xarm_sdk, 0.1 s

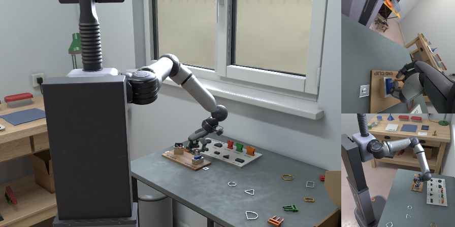R 310 -369 60, 0 0 -100, 9 100 0, 2, tips 15 28 90, 16 50 91, 5 36 58, -8 35 52. Base. Camera -1234 -214 742, 95 -3 -31, -4 -100 -2
arm.set_servo_cartesian([309.9, -368.6, 60.3, 179.9, -0.1, 174.8])
arm.set_gripper_position(24)
arm.move_thumb(14.5, 28.3, 89.5)
arm.move_index(16.2, 50.1, 90.9)
arm.move_middle(5.4, 36.3, 57.9)
arm.move_ring(-8.3, 34.6, 52.4)
base.move(0.0, 0.0, 0.0)

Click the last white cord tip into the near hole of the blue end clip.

arm.set_servo_cartesian([309.9, -368.5, 60.2, 179.9, 0.0, 174.8])
arm.set_gripper_position(158)
arm.move_thumb(14.6, 20.3, 90.5)
arm.move_index(14.2, 58.1, 91.9)
arm.move_middle(5.4, 36.3, 62.9)
arm.move_ring(-8.3, 33.9, 55.4)
base.move(0.0, 0.3, 0.0)
